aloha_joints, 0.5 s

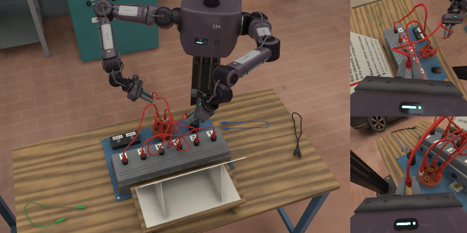R joints 44 96 -71 115 -42 44 -150, 340 -267 184, 1 81 -58, 100 -4 -5, 14. L joints 107 9 -99 52 -68 43 -130, 614 -54 377, -5 -58 -82, -100 8 0, 14. Torso joints 800. Base. Camera 1649 -6 1590, -65 -7 -76, -11 99 1
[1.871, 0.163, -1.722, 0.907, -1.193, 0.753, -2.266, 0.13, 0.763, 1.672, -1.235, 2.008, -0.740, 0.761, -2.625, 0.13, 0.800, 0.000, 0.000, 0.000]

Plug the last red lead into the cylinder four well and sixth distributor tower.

[1.621, -0.072, -1.759, 0.522, -0.872, 0.904, -2.272, 0.00, 0.768, 1.728, -1.399, 2.098, -0.149, 0.596, -2.217, 0.00, 0.800, 0.000, 0.000, 0.000]
